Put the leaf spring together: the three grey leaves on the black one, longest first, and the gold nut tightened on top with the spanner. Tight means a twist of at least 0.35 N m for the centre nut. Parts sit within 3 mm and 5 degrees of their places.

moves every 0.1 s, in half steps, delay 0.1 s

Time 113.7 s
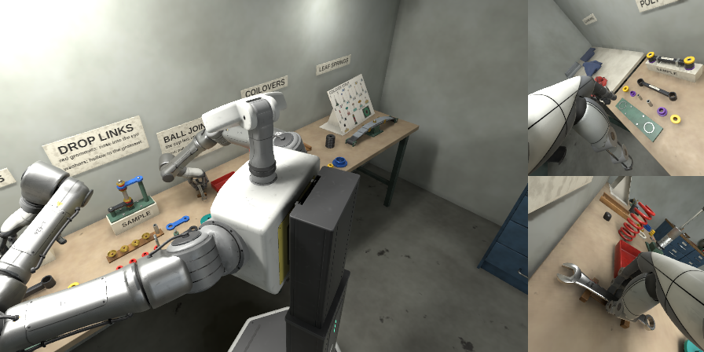C537 R404739553507600503592493539012t516534634i525562635m508562635r489545562e449643522 L335654388500600500595500532104t509510633i525388635m506387635r489387631e370628310

R506420498500498500500t503528489r500501499
R513408499498492501500t503528489
R522408500498486501500t503528489
R532410501497478499500t503528489e540424529
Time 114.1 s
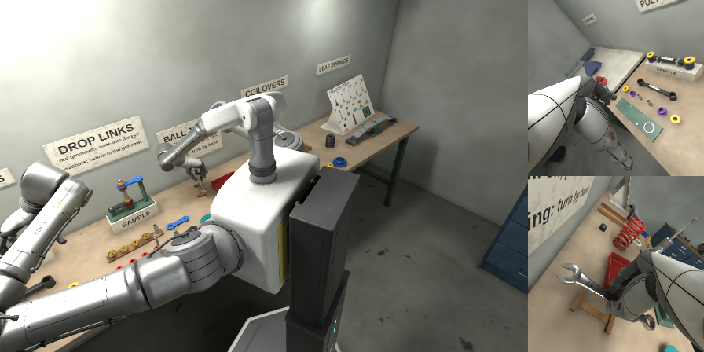C537 R406723553506600503590494543012t516534634i525562635m508562635r489546560e453631527 L335654388500600500595500532104t509510633i525388635m506387635r489387631e370628310

R539412501498470497500t503528489e551420527
R553410502498460497500t503528489e568418532
R565410501496452498500t503528489
R569414501496448498500t503528489i498488495m498486492
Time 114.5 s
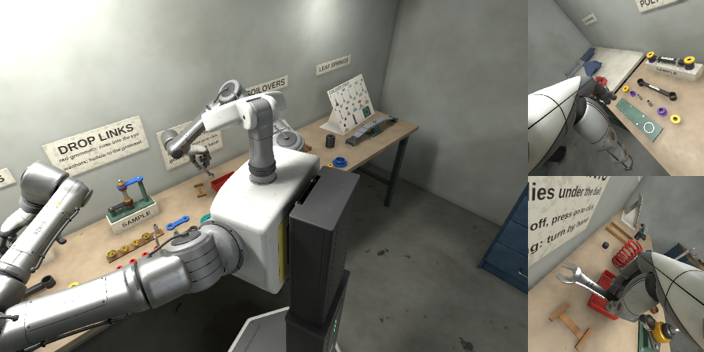C537 R415705554506600503577493564012t516534634i525562635m508562635r489546560e466613534 L335654388500600500595500532104t509510633i525388635m506387635r489387631e370628310

R568420502496448498500t503528489
R553438502496460498500t503528489
R538458500497472499500t503528490
R518478498499486498500t503528490
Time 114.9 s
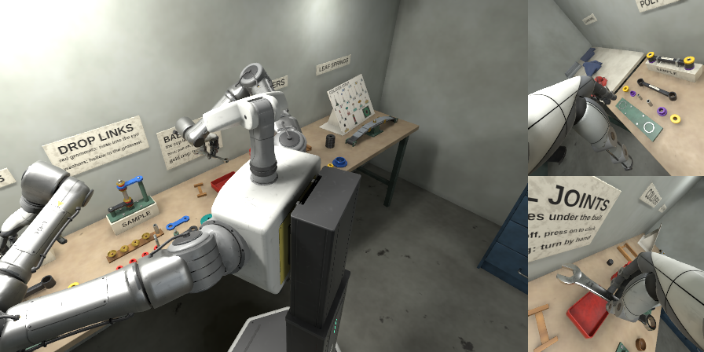C537 R427690554506600503552495585012t516534634i526562635m508562635r489546560e487600541 L335654388500600500595500532104t509510633i525388635m506387635r489387631e370628310

Rt503528490
Rt503528489
Rt503528489i498488496
Rt503528489
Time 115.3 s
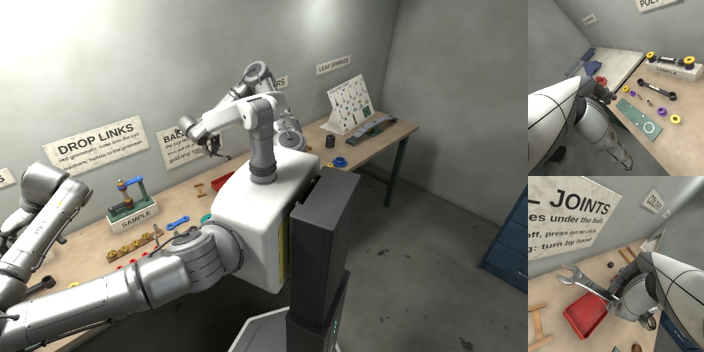C537 R428689554506600503548495587012t516534634i526562635m508562635r489546560e491598541 L335654388500600500595500532104t509510633i525388635m506387635r489387631e370628310

Rt503528489 B500496498
Rt503528489 B499490495
Rt503528489 B497482491
Rt503528489m498485493 B496475486
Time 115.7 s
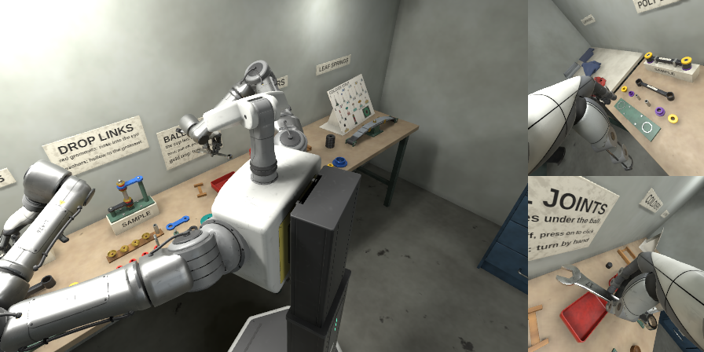C537 R431688556507600503549494587012t516534634i526562635m508562635r489546560e493598543 L336655391500600500595500531104t509510633i525388635m506387635r489387631e370628312

Rt504528489 B495468482
Rt504528489 B495461479
Rt504528489 B493455475
Rt504528489 B492449472
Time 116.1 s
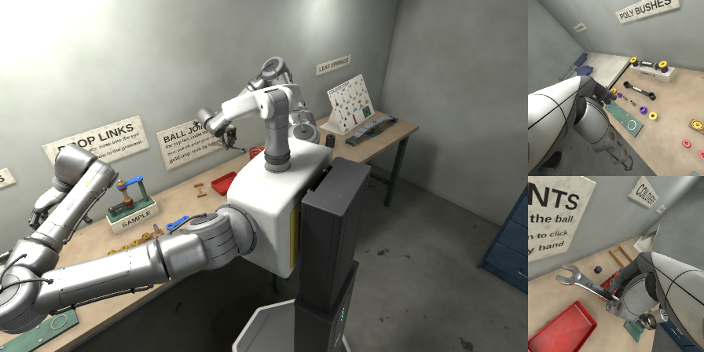C537 R449689571507600502554494584012t516534634i526562635m508562635r489546560e508599553 L345654412500600500597500526104t509510633i525388635m506387635r489387631e374628329

Rt504528489 B491444469
R506498501t504528489 B491439466
Rt504528489m498485492 B490435464
Rt504528489 B489432462
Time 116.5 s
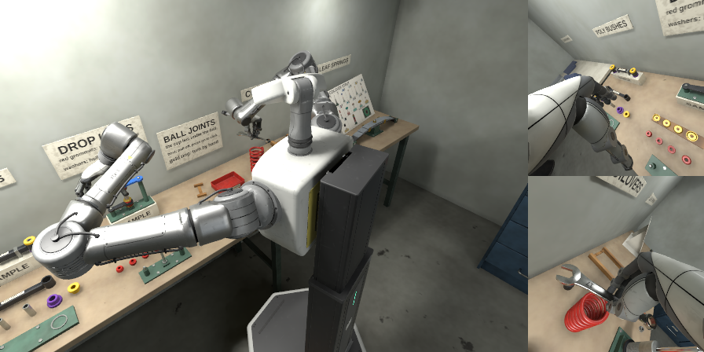C537 R481689594507600502562494579012t516534634i526562635m508562635r489546560e537598570 L363654445500600500599500517104t509510633i525388635m506387635r489387631e384628359

Rt504528489 B488429461
Rt504528489 B488427459
Rt504528489 B488426459
Rt504528489 B488425458
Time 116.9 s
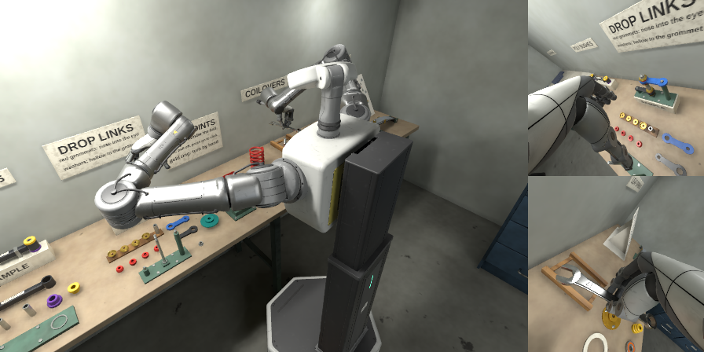C537 R524689619507600501570494571012t516534634i526562635m508562635r489546560e576599588 L390654484500600500600500505104t509510633i525388635m506387635r489387631e400628395

Rt504528489 B488425459
B488427460
B488429460
B488431461
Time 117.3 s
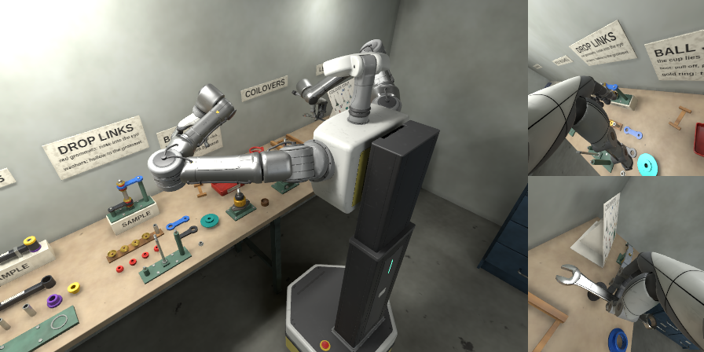C537 R571689640507600500578495562012t516534634i526562635m508562635r489546560e619599603 L422654522500600499600500494104t509510633i525388635m506387635r489387631e421628432

B489434463
B490438466
B491443469
B492448472
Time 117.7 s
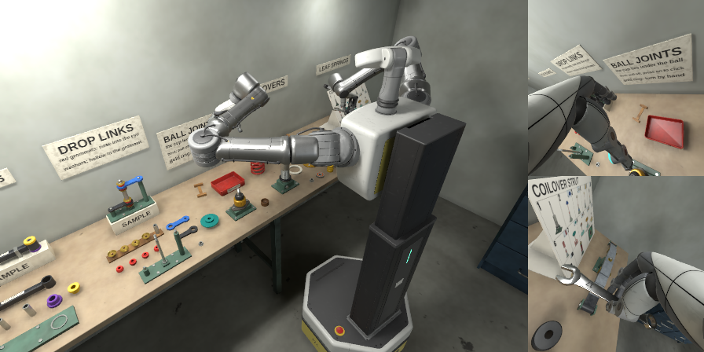C537 R615689652507600499584495554012t516534634i526562635m508562635r489546560e659599611 L454654551500600500599500483104t509510633i525388635m506387635r489387631e444628463

B493454474
B495460477
B496466481
B496473486
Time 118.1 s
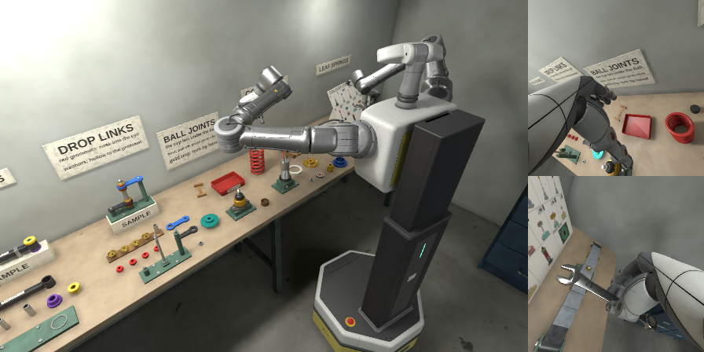C537 R645689659507600499588495548012t516534634i526562635m508562635r489546560e688599614 L477654569500600500597500476104t509510633i525388635m506387635r489387631e462628483

B497481490
Rm497484491 B498488493
hold
hold
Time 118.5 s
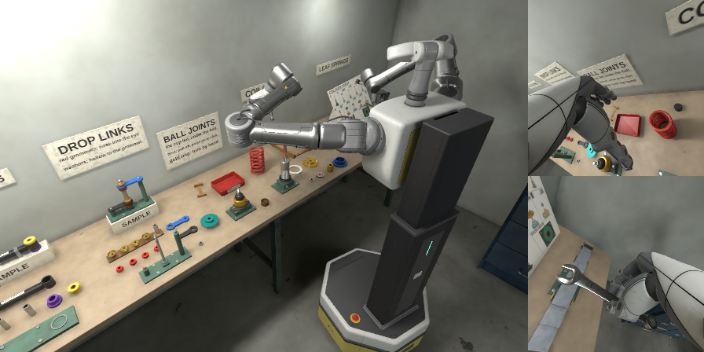C537 R657689660507600499589495545012t516534634i526563635m506562635r489546560e701599615 L487654575500600500596500473104t509510633i525388635m506387635r489387631e471628491

Rm500486493
hold
hold
R506500501500498500500
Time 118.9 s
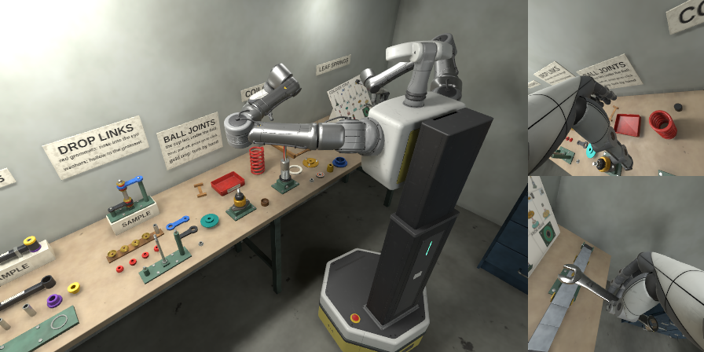C537 R656689660507600499589494545012t516534634i526563636m505562634r489546560e701599615 L486654575500600500596500473104t509510633i525388635m506387635r489387631e471628491

R514506515500484500500
R527514530499468503500
R543526553499450506500
R557534570499436506500
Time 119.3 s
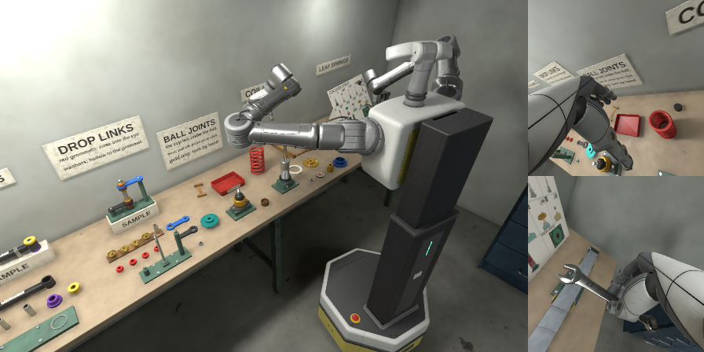C537 R659691665506600499581496558012t516534634i526563636m506562634r489546560e704600614 L486654575500600500596500473104t509510633i525388635m506387635r489387631e471628491

R565540579499426506500e568524473
R566542581500422507500
R566540581502422506500
R566540581503422505500
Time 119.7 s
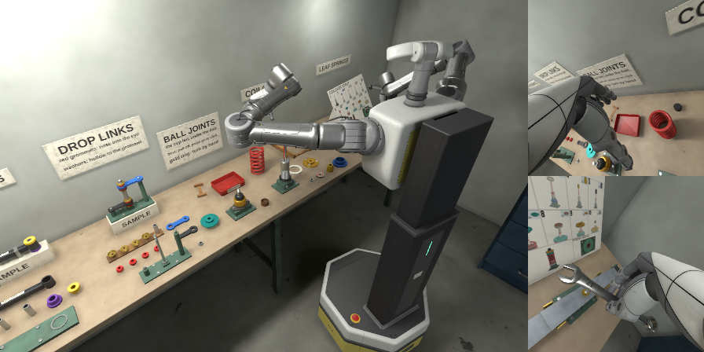C537 R672700682503600499542500591012t516534634i526563636m506562634r489546560e718605608 L486654575500600500596500473104t509510633i525388635m506387635r489387631e471628491

R566540581504422507500
R564538578504424507500
R551526558505442504500t504527489
R531512537504464502500t504527489
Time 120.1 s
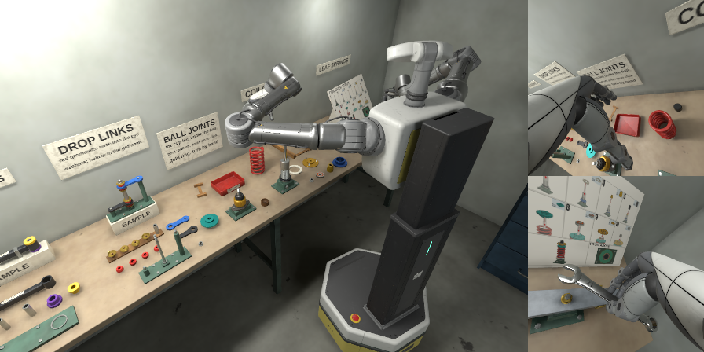C537 R685709698500600500490500599012t516534634i526563636m506562634r489546560e725611606 L486654575500600500596500474104t509510633i525388635m506387635r489387631e471628491

R518508524504474502500t504527489
R516510521502476503500t504527490
R519504530507478503500t504527490i497487495
R520498535508480502500t504527490e447502529
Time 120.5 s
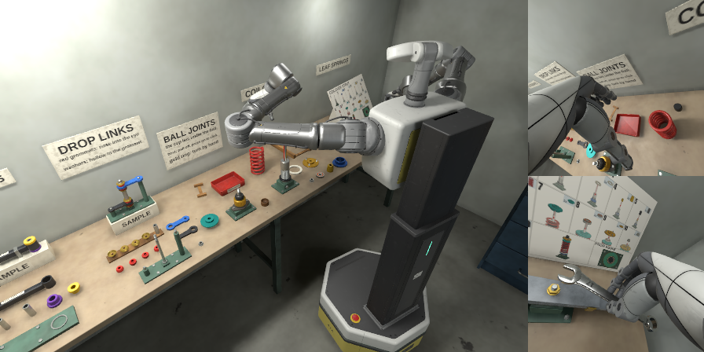C537 R689713704498600501470498595012t516534634i526563636m506562634r489546560e720611609 L486654575500600500596500474104t509510633i525388635m506387635r489387631e471628491

R518514524502474499500t504527490e462536526
R512536511495468496500t504527490e470564527
R503542501492474495500t504527490e477564520
R489534490494488494500t504527490e488542510
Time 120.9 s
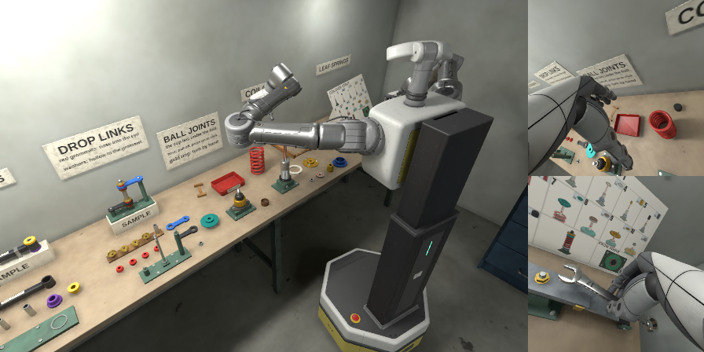C537 R692717709499600501452498588012t516534634i525563636m505562634r489546560e712616614 L486654575500600500596500474104t509510633i525388635m506387635r489387631e471628491

R487518487t504527490e493518504
Rt503527490e495508503
Rt503527490
R501496497500500500500t503527490
